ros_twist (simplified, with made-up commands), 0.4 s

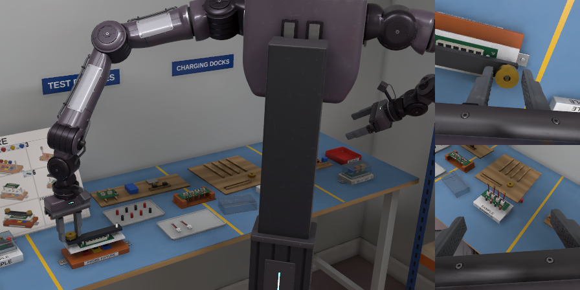R 347 -153 280, 21 83 -52, 97 -10 22, 110. L -202 574 83, 0 0 -100, -81 59 0, 37. Base. Camera -1461 -111 922, 90 20 -38, 23 -97 2

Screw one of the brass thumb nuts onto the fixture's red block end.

right_twist: {linear: {x: 0.000, y: 0.000, z: 0.000}, angular: {x: 0.00, y: 0.00, z: 0.00}}
right_gripper: {position: 0.110}
left_twist: {linear: {x: 0.000, y: -0.001, z: -0.001}, angular: {x: 0.00, y: 0.00, z: 0.44}}
left_gripper: {position: 0.019}
cmd_vel: {linear: {x: 0.000, y: 0.000}, angular: {z: 0.000}}
